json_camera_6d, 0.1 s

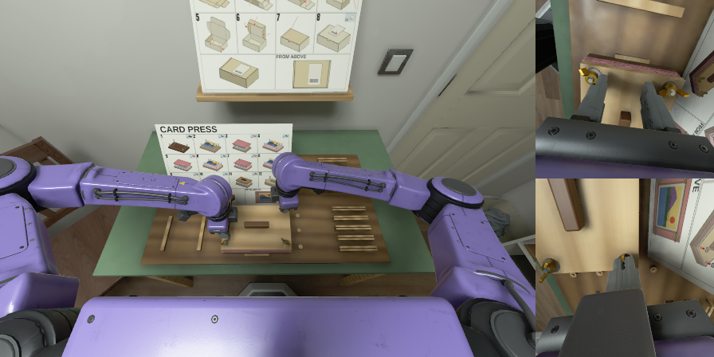R 55 94 669, 0 54 84, -12 -83 54, 3. L -130 150 633, -1 54 84, 0 -84 54, 46. Base. Head 0 57. Camera 704, 0 -54 -84
{"right": {"position": [0.055, 0.094, 0.669], "rotation": [-0.992, 0.103, -0.069, -0.124, -0.834, 0.538], "gripper": 0.003}, "left": {"position": [-0.130, 0.150, 0.633], "rotation": [-1.000, -0.008, -0.004, 0.005, -0.843, 0.538], "gripper": 0.046}, "base": [0.000, 0.000, 0.000], "head": [0.001, 1.000]}

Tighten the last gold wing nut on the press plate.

{"right": {"position": [0.056, 0.094, 0.669], "rotation": [-0.894, -0.378, 0.240, 0.448, -0.750, 0.486], "gripper": 0.000}, "left": {"position": [-0.102, 0.163, 0.624], "rotation": [-1.000, -0.005, -0.003, 0.002, -0.844, 0.537], "gripper": 0.046}, "base": [0.000, 0.000, 0.000], "head": [0.002, 1.000]}
